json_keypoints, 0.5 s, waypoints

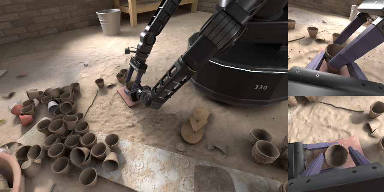R 603 206 79, 36 28 -89, 61 -79 0, 78. L 600 206 48, 57 -75 -34, -80 -60 0, 66. Camera 395 876 554, 15 -76 -63, -99 -16 -5
{"right": {"points": [559.2, 172.4, 185.4, 572.9, 244.6, 78.6, 632.5, 166.5, 78.6]}, "left": {"points": [532.2, 295.7, 88.8, 565.6, 179.6, 47.8, 634.6, 231.6, 47.8]}}

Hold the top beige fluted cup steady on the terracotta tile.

{"right": {"points": [556.9, 170.0, 204.0, 571.4, 242.3, 97.4, 630.3, 163.8, 97.3]}, "left": {"points": [531.2, 295.9, 88.3, 556.8, 173.2, 48.0, 642.8, 239.2, 47.5]}}
